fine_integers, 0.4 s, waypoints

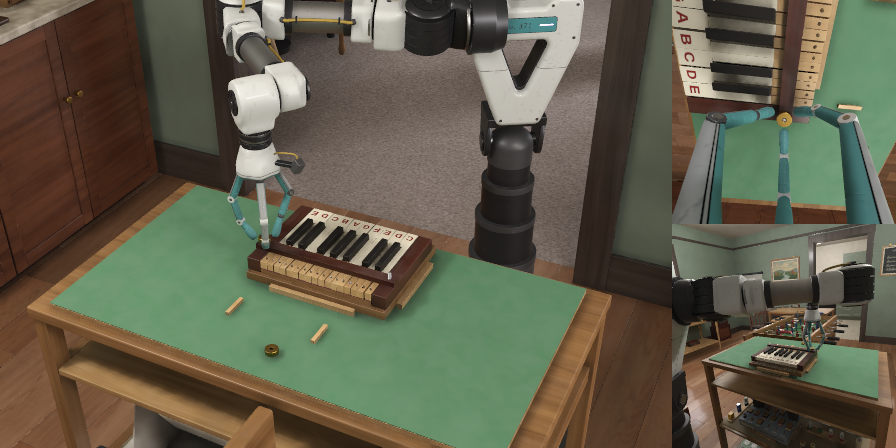R 358 -556 86, 0 0 -100, 58 -82 -1, 34, tips 0 -23 200, 20 12 200, -20 12 199. Base. Camera 1845 -456 1072, -84 2 -54, 4 100 -3
35809,-55614,8584,-29882,-9520,20,3408,0,-2344,19983,2036,1183,19978,-2024,1160,19936,0,0,0

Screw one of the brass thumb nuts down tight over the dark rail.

35883,-55595,8627,-29778,-9813,36,2753,0,-1794,19983,1586,933,19978,-1675,960,19936,-9,-52,9
